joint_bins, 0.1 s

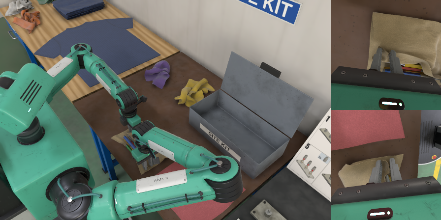R joints 105 35 -113 134 -89 72 7, 381 -116 19, -2 -1 -100, -100 2 2, 19. L joints 88 33 -94 124 85 -87 91, 436 77 20, 1 -1 -100, -1 -100 1, 19. Torso joints 504. Base. Camera 49 -682 1012, 43 56 -71, 78 -62 -2

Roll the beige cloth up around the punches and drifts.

128 128 128 128 128 128 128 44 128 128 128 128 128 128 128 44 128 128 128 128
